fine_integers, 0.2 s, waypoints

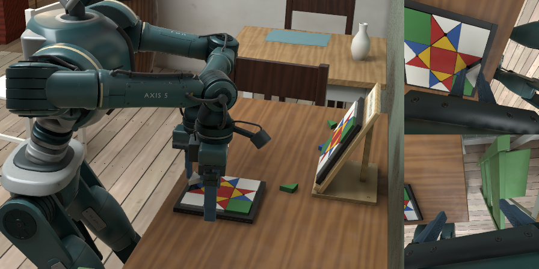R 386 -429 220, 0 0 -100, 0 -100 0, 110. L 319 -38 59, 1 0 -100, -99 15 -1, 24. Base. Camera 449 -1470 818, -7 91 -41, 100 9 2
38557,-42899,21976,31406,14,-3,11000,31892,-3752,5920,-20389,23821,-31,2371,0,0,0

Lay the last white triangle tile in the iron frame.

38565,-42865,21995,31408,14,4,11000,31471,-4267,5321,-20317,23925,-161,1876,15,1,-3
